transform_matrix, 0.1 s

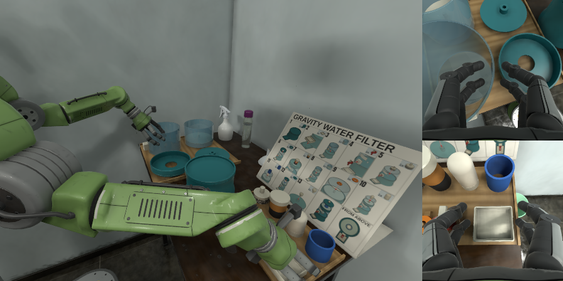R 524 -500 43, 62 -16 -77, -26 -97 0, 90, tips 18 -53 147, 18 53 147, -18 53 147, -18 -53 147. L 561 174 101, 50 -36 -79, -57 -82 0, 30, tips 18 23 146, 18 -23 146, -18 -23 146, -18 23 147. Base. Camera 189 -596 471, 61 67 -42, 74 -67 1
right matrix: 0.740 -0.261 0.620 0.524 -0.202 -0.965 -0.165 -0.500 0.641 -0.003 -0.767 0.043; gripper: 0.090; thumb: 0.018 -0.053 0.147; index: 0.018 0.053 0.147; middle: -0.018 0.053 0.147; ring: -0.018 -0.053 0.147
left matrix: 0.646 -0.574 0.503 0.561 -0.450 -0.819 -0.357 0.174 0.617 0.004 -0.787 0.101; gripper: 0.030; thumb: 0.018 0.023 0.146; index: 0.018 -0.023 0.146; middle: -0.018 -0.023 0.146; ring: -0.018 0.023 0.147
base: 0.000 0.000 0.000

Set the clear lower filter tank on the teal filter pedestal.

right matrix: 0.740 -0.261 0.619 0.524 -0.203 -0.965 -0.165 -0.500 0.641 -0.004 -0.768 0.042
left matrix: 0.646 -0.574 0.504 0.561 -0.450 -0.819 -0.356 0.174 0.617 0.003 -0.787 0.101; ring: -0.018 0.023 0.146
